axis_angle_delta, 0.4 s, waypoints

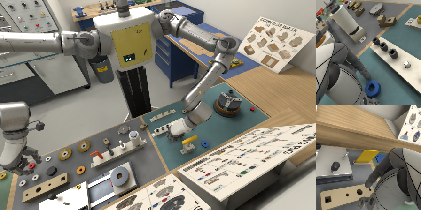R 474 -614 169, 0 1 -100, 71 -70 0, 10, tips 16 33 135, 17 71 136, 7 47 81, -11 43 71. L 583 -8 19, 0 0 -100, 26 97 0, 26, tips 14 -21 134, 17 -80 136, 7 -47 81, -11 -43 71. Camera 897 -240 732, -60 27 -75, 47 88 -6

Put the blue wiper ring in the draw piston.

right position: 0.0 0.0 0.0; gripper: 1.1; thumb: 0.0 0.0 0.0; index: 0.0 0.0 0.0; middle: 0.0 0.0 0.0; ring: 0.0 0.0 0.0
left position: 0.0 -0.1 -0.2; rotation: -0.26 -0.69 0.67 0.1; gripper: 2.2; thumb: 0.1 -0.5 0.0; index: 0.0 0.4 0.0; middle: 0.0 0.0 0.0; ring: 0.0 0.0 0.0
